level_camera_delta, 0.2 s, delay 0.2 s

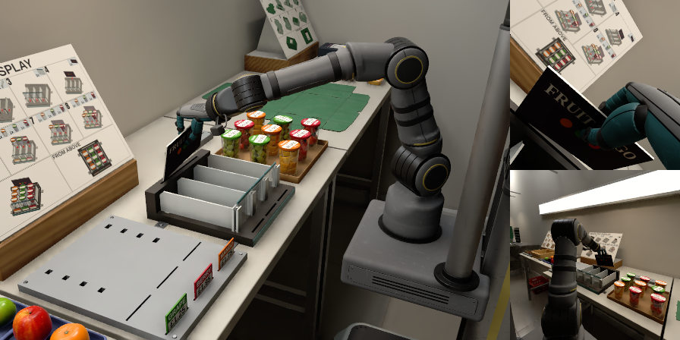R -152 450 1049, -28 93 25, -83 -36 42, 0, tips 13 31 105, 18 42 106, 3 44 105. Base. Camera 1401, 1 45 89, 100 -2 0

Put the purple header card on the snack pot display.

R501506500498502500500t501507498i500496498m500499500 B500500500
